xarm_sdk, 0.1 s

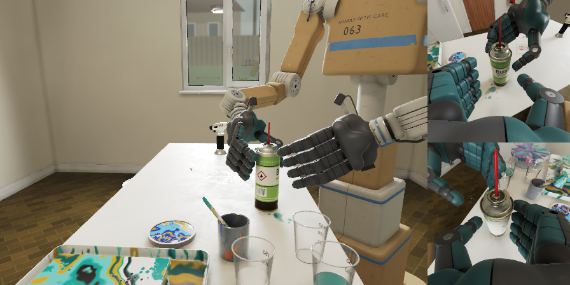R 613 -34 125, 30 76 -57, 93 -37 -1, 67, tips 0 -52 180, 43 40 184, 14 40 184, -14 40 184, -43 40 184. L 593 81 152, 33 -82 -46, -93 -37 -1, 90, tips 0 58 180, 43 -58 184, 14 -58 184, -14 -58 184, -43 -58 184. Camera 1227 493 365, -62 -75 -22, -77 64 -1
right.set_servo_cartesian([613.1, -34.2, 125.0, -179.4, -54.9, 67.7])
right.set_gripper_position(362)
right.move_thumb(0.0, -52.1, 179.6)
right.move_index(42.7, 40.3, 183.6)
right.move_middle(14.2, 40.3, 183.6)
right.move_ring(-14.2, 40.3, 183.6)
right.move_little(-42.7, 40.3, 183.6)
left.set_servo_cartesian([593.5, 81.4, 152.5, -179.2, -62.4, -69.3])
left.set_gripper_position(488)
left.move_thumb(0.0, 57.8, 180.2)
left.move_index(42.7, -57.7, 183.5)
left.move_middle(14.2, -57.7, 183.5)
left.move_ring(-14.2, -57.7, 183.5)
left.move_little(-42.7, -57.7, 183.6)

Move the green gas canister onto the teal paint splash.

right.set_servo_cartesian([604.5, -54.4, 147.6, -178.7, -57.9, 67.1])
right.set_gripper_position(453)
right.move_thumb(0.0, -57.1, 180.6)
right.move_index(42.7, 50.3, 183.6)
right.move_middle(14.2, 51.3, 183.6)
right.move_ring(-14.2, 50.3, 183.6)
right.move_little(-42.7, 50.3, 183.6)
left.set_servo_cartesian([604.6, 58.4, 137.6, -179.2, -62.2, -69.2])
left.set_gripper_position(463)
left.move_thumb(0.0, 60.8, 180.2)
left.move_index(42.7, -56.7, 183.6)
left.move_middle(14.2, -56.7, 183.6)
left.move_ring(-14.2, -56.7, 183.6)
left.move_little(-42.7, -56.7, 183.6)
